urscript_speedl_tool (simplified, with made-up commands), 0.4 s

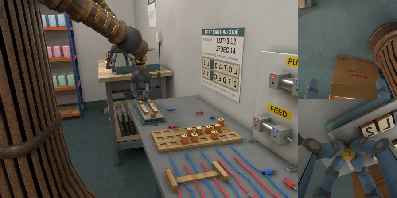R -59 400 1333, 0 100 0, -86 0 -52, 25, tips 0 -21 180, 23 0 180, 0 23 180, -22 1 180. L -213 248 1605, 0 100 0, 93 0 -37, 195, tips 0 110 179, 110 0 179, 0 -110 179, -110 0 179. Base. Camera 1271, -1 30 96, 100 5 0

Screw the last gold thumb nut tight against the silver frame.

right: speedl(in_tool([-0.002, 0.000, -0.001, 0.00, -0.02, 1.55]), a=5)
right: rq_move(246)
right: set_thumb([0.000, 0.039, -0.025])
right: set_index([-0.058, 0.002, -0.035])
right: set_middle([0.000, -0.057, -0.035])
right: set_ring([0.059, 0.000, -0.034])
left: speedl(in_tool([0.000, 0.000, 0.000, 0.00, 0.00, 0.00]), a=5)
left: rq_move(0)
left: set_thumb([0.000, 0.000, 0.000])
left: set_index([0.000, 0.000, 0.000])
left: set_middle([0.000, 0.000, 0.000])
left: set_ring([0.000, 0.000, 0.000])
set_base([0.000, 0.000, 0.000])
